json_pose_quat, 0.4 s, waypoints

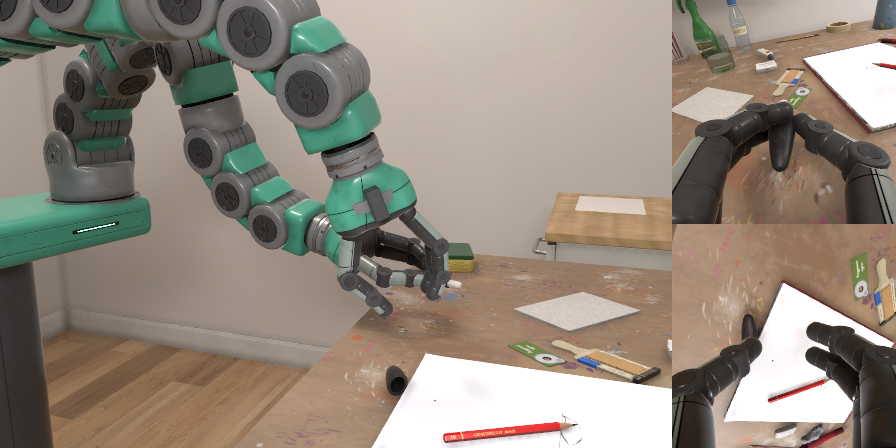R 879 4 101, 25 27 -93, 69 63 37, 36, tips 0 -27 146, 12 27 147, -12 26 147. L 825 166 75, 97 6 -22, 1 -98 -19, 7, tips 0 15 145, 12 -1 143, -12 -17 147. Camera 1177 -580 319, -54 81 -21, 83 55 -1
{"right": {"position": [0.879, 0.004, 0.101], "rotation": [0.062, 0.394, 0.900, 0.177], "gripper": 0.036, "thumb": [0.000, -0.027, 0.146], "index": [0.012, 0.027, 0.147], "middle": [-0.012, 0.026, 0.147]}, "left": {"position": [0.825, 0.166, 0.075], "rotation": [0.078, -0.779, 0.053, -0.620], "gripper": 0.007, "thumb": [0.000, 0.015, 0.145], "index": [0.012, -0.001, 0.143], "middle": [-0.012, -0.017, 0.147]}}

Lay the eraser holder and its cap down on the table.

{"right": {"position": [0.875, -0.018, 0.021], "rotation": [0.063, 0.563, 0.820, 0.077]}, "left": {"gripper": 0.000, "thumb": [0.000, 0.006, 0.142], "middle": [-0.012, -0.001, 0.140]}}
